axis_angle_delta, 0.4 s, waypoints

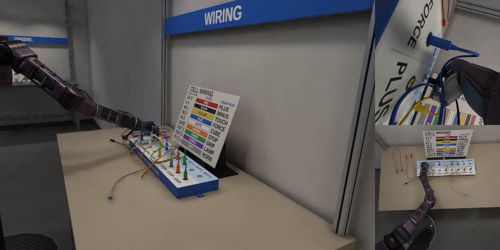R 450 -643 74, 9 -88 -47, 99 10 0, 2, tips 15 28 90, 15 48 92, 6 38 53, -9 37 47, -19 35 43. Base. Camera -717 -1291 481, 89 38 -25, 40 -92 3

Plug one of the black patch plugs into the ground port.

position: -0.2 0.1 -1.3; rotation: 0.12 0.55 -0.83 0.1; gripper: 0.0; thumb: 0.2 1.4 -0.8; index: 0.3 -1.4 -0.9; middle: 0.0 0.0 0.0; ring: 0.0 0.0 0.0; little: 0.0 0.0 0.0
base: 0.0 0.0 0.0
